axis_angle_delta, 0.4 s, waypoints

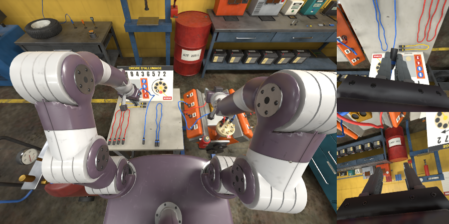R 461 -228 1246, 84 -9 -54, 11 99 0, 50. L 437 178 1193, 25 -7 -97, 26 97 0, 15. Base. Head 0 57. Camera 12 0 1748, 54 0 -84, 0 -100 0

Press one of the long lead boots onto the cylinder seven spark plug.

right position: 0.4 6.1 -0.8; rotation: 0.04 0.02 1.00 9.2
left position: 1.8 2.3 10.1; rotation: 0.28 -0.90 -0.32 16.3; gripper: 0.0
base: 0.0 0.0 0.0
